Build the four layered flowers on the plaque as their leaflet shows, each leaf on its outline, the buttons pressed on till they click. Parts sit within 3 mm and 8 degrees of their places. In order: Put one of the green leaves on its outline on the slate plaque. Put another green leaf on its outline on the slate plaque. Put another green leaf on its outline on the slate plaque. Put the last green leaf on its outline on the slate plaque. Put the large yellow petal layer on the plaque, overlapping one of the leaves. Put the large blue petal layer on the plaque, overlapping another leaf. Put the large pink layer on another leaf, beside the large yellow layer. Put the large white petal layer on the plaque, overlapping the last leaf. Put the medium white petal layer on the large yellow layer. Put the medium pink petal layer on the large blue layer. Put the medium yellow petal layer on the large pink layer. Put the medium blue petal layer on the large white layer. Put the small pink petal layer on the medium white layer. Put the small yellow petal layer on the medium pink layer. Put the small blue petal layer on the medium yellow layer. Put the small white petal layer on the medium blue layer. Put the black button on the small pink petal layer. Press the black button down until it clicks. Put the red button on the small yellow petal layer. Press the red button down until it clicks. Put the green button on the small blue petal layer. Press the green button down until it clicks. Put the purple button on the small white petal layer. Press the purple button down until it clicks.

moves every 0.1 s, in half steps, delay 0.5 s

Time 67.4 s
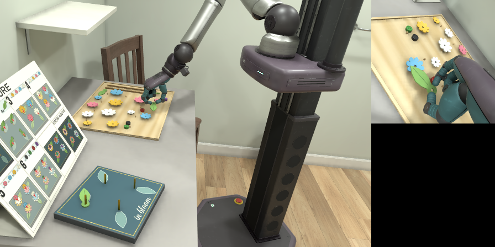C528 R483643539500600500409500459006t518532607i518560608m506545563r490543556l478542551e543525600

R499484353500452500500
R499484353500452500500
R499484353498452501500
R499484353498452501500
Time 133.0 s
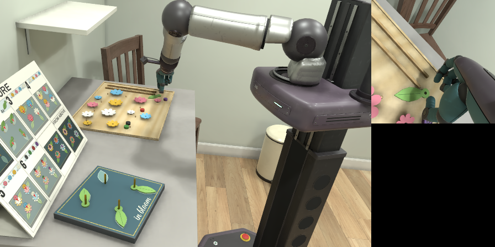C528 R487646586500600500480500598017t517525607i517569608m506543575r490540566l478539560e501544487

R500498500498450507500
R501498502496450508500
R500498500495450506500
R501498502495452506500e517520542
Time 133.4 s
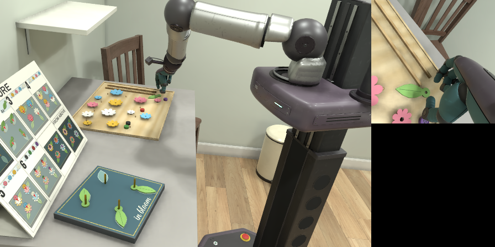C528 R487646586497600498461501592017t517525607i517569608m506543575r490540566l478539560e502544491

R502498499495456506500
R502498499496462505500
R502500499495472504500
R502500499497480502500
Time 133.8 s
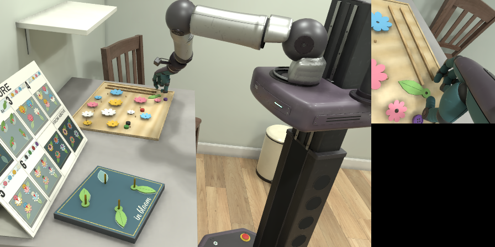C528 R486646586495600495437500578017t517525607i517569608m506543575r490540566l478539560e504547496

R503512500
R502522499
R502530499
R503532498
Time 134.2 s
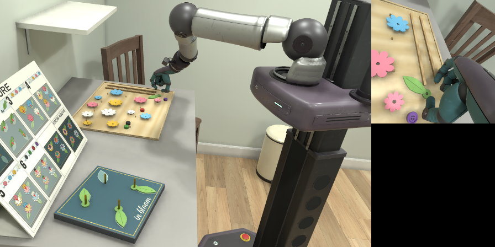C528 R486646586494599491421500561017t517525607i517569608m506543575r490540566l478539560e506549502

R503524498
R502516499
R502508499
hold
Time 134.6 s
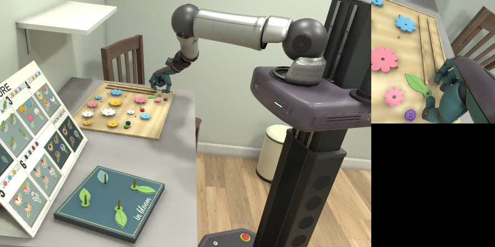C528 R486649586494599490417500556017t517525607i517569608m506543575r490540566l478539560e507551504

hold
Rt501505500i501494500
hold
hold
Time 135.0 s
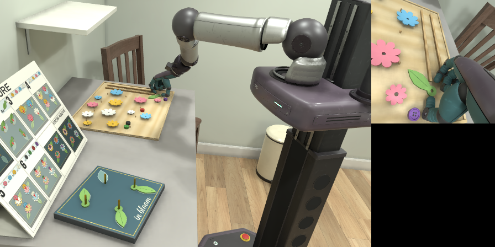C528 R486652586494599490417500556017t517525607i517569608m506543575r490540566l478539560e508553505

Rt500502500i500494500
Rt500502500
Ri501494500
Rt500503499i501494499
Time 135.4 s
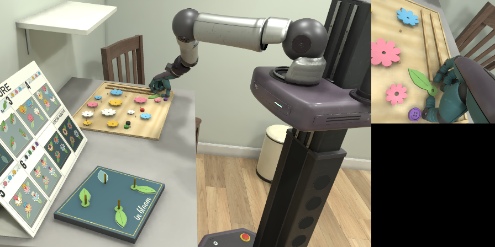C528 R486652586493599490417500556011t517528607i518565608m506543575r490540566l478539560e508554505

Rt500500499i500497498m500500499r500500499l500500499
Rt500503498i500496497m500500498r500500498l500500498
Ri501496497m500500497r500500497l501500497
Rt500504498i501494497m500500497r500500497
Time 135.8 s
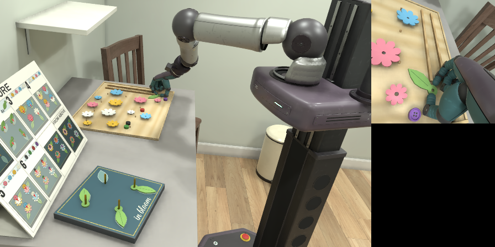C528 R486652586493599490417500556007t517530607i518560609m506543575r490540566l478539560e508554505

R502500499m500500497r500500497l501500497
hold
Rt500504498m500500497r500501498l500501498
Rt500505498i502492497m500500497r500501498l500501498
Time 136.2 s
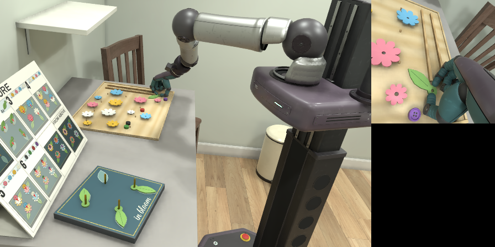C528 R486652586494599490417500556006t518531606i518560608m506544573r490540565l478539558e508554505

hold
Rt500506497i502491495m500500497r500501498l500501498
hold
Rt499507497i501491495m500501498r500501498l500501498
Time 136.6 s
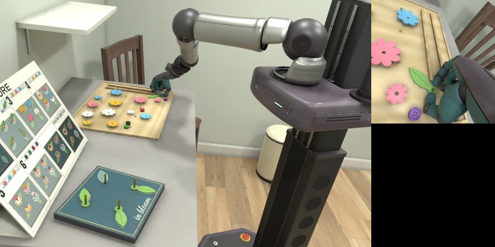C528 R486652586493599490417500556006t518531606i518560609m506544569r490540562l479540555e508554505

R502498499
R502486499t499507496i501490494m500501498r499501498
R504470495
R499454473501508502500e480464460
R495444444500518500500e466452428
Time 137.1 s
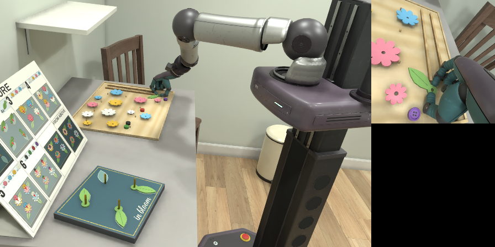C528 R486652586493599490417500556006t519531607i519560609m506544565r490542559l478541553e508554505

R487452407500528500500m500500499r500501499l500500499
R484466379500534500500
R482478360500538500500
R482486353500542500500
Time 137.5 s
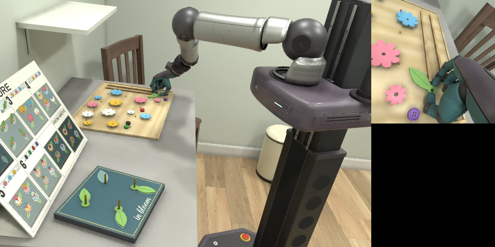C528 R486649585493599490418500557006t518531607i518560609m506545563r490542557l478542552e507551504

R482488350500544500500
R482488350500546500500
R484488349499546498500
R484488349499548498500
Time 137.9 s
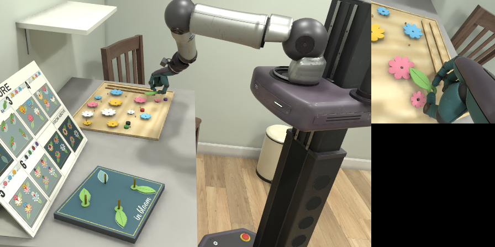C528 R484643569491599491428500569006t518531607i518560609m506545563r490543556l478542551e501542485

R482488350499548498500
R482490350499550498500e541438376
R481490352499550498500e546434398
R480488354500550500500e545424431
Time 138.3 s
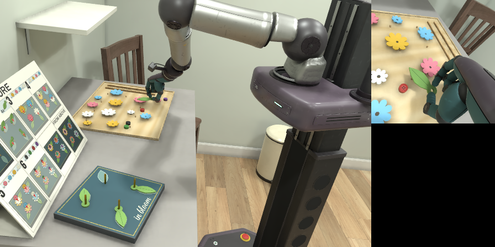C528 R480641543489599494450500586006t518531607i518560609m506545563r490543556l478542551e499534461

R479486356501550502500
R477486357501550502500
R479488356500550500500e526426518
R477488354499550498500e516442531
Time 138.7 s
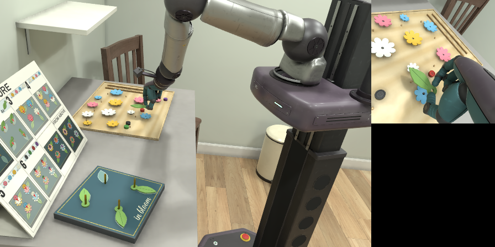C528 R477640523488599496471501596006t518531607i518560609m506545563r490543556l478542551e505524441

R477488354499550498500e508460534
R477486354499550498500e500478533
R477486354499550498500e491494537
R476486353497550500500e482510536
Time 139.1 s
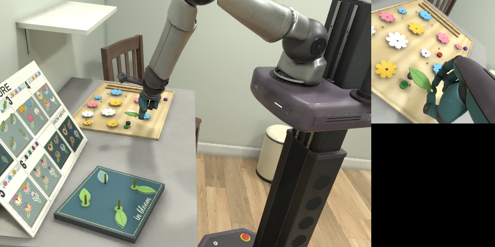C528 R474638501487599500498500600006t518531607i518560609m506545563r490543556l478542551e511512436

R475484354498550501500e479522531
R476484355498548501500e475536527
R477486354500548500500e474550515
R479492356499546498500e470566510
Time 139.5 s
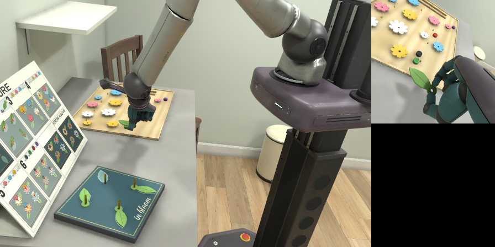C528 R471636478488599504525499597006t518531607i518560609m506545563r490543556l478542551e512507440

R479498356499544498500e468582504
R478504358498542501500e470592497
R481510372498536501500e475596484
R485516391498532501500e484592472
